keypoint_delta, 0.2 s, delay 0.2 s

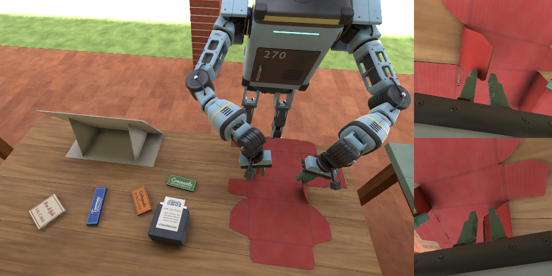R 201 784 436, 28 96 -3, -95 28 12, 22. L 376 798 416, -29 96 4, -95 -29 12, 22. Base. Camera 867, 0 79 62, 100 0 0

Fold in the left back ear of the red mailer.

R511543499513492496515497496 L482528500489493500488497501 B500500499
